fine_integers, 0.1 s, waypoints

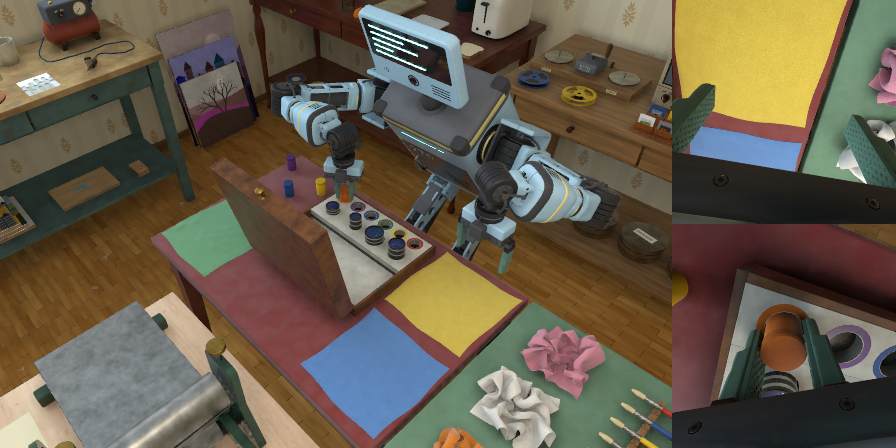R 423 -102 53, 1 1 -100, -52 86 0, 31. L 481 419 203, 1 0 -100, 5 100 0, 110. Base. Camera 1316 864 1126, -49 -56 -67, -72 69 -4
42335,-10182,5299,-8421,30160,98,3140,48101,41942,20255,814,31338,-71,11000,0,0,0

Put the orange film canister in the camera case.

42335,-10191,5305,-8428,30173,30,4340,48118,41876,20296,815,31338,-72,11000,-22,-36,1
